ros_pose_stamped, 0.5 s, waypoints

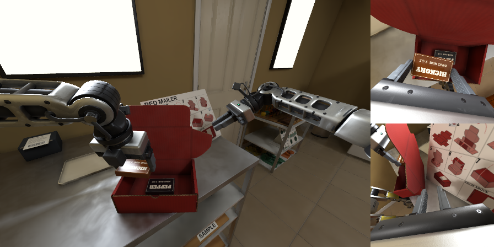R 555 -133 1046, -2 82 -58, 100 1 -1, 25. L 402 134 1000, 30 -3 -95, -12 -99 -1, 94. Base. Camera 132 -2 1258, 90 -2 -43, -3 -100 0
right_pose: {position: {x: 0.5548, y: -0.1331, z: 1.0465}, orientation: {x: -0.626, y: -0.630, z: -0.318, w: 0.331}}
right_gripper: {position: 0.0251}
left_pose: {position: {x: 0.4018, y: 0.1343, z: 0.9995}, orientation: {x: 0.987, y: -0.059, z: 0.152, w: 0.004}}
left_gripper: {position: 0.0943}
base: {forward: 0.0000, left: 0.0000, turn_left: 0.000}

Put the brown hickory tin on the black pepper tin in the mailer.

right_pose: {position: {x: 0.5548, y: -0.1333, z: 1.0460}, orientation: {x: -0.626, y: -0.630, z: -0.318, w: 0.331}}
left_pose: {position: {x: 0.4264, y: 0.0764, z: 0.9297}, orientation: {x: 0.988, y: -0.006, z: 0.155, w: -0.002}}
left_gripper: {position: 0.0855}
